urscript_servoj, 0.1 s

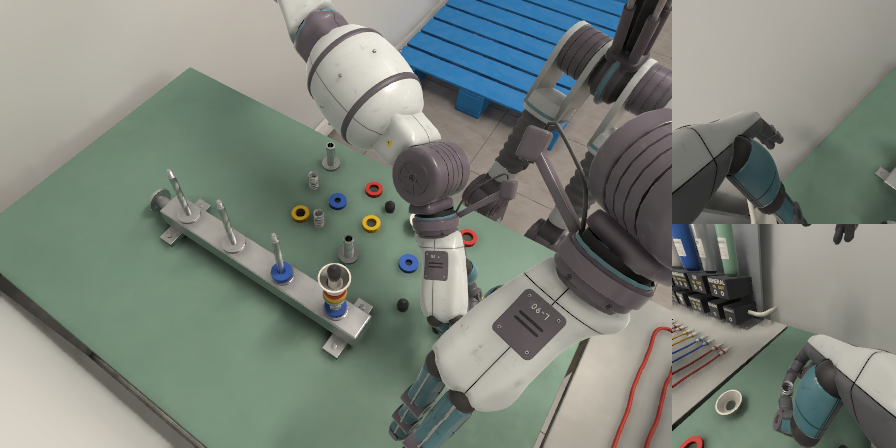R joints 84 28 -98 108 39 -40 78, 569 179 78, -22 41 -89, 88 48 0, 5, tips 24 39 133, 27 74 135, 9 54 80. L joints 66 43 -34 112 43 -95 39, 730 242 324, 0 0 -100, -100 0 0, 119, tips 21 13 152, 30 -130 154, 6 -130 154. Torso joints 523. Base. Camera 900 271 794, -35 -43 -83, -77 64 -2
servoj([1.4653, 0.4950, -1.7053, 1.8838, 0.6772, -0.6920, 1.3696]) # right
rq_move(244) # right
set_thumb([0.024, 0.039, 0.133]) # right
set_index([0.027, 0.074, 0.135]) # right
set_middle([0.009, 0.054, 0.080]) # right
servoj([1.1522, 0.7528, -0.5898, 1.9493, 0.7438, -1.6543, 0.6845]) # left
rq_move(0) # left
set_thumb([0.021, 0.013, 0.152]) # left
set_index([0.030, -0.130, 0.154]) # left
set_middle([0.006, -0.130, 0.154]) # left
set_torso([0.523])
set_base([0.000, 0.000, 0.0000])

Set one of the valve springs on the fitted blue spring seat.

servoj([1.5343, 0.5485, -1.6918, 1.9388, 0.7450, -0.7183, 1.3692]) # right
rq_move(255) # right
set_thumb([0.025, 0.044, 0.131]) # right
set_index([0.028, 0.067, 0.132]) # right
set_middle([0.009, 0.056, 0.078]) # right
servoj([1.1545, 0.7522, -0.5900, 1.9502, 0.7435, -1.6567, 0.6849]) # left
set_base([0.000, 0.000, 0.0001])
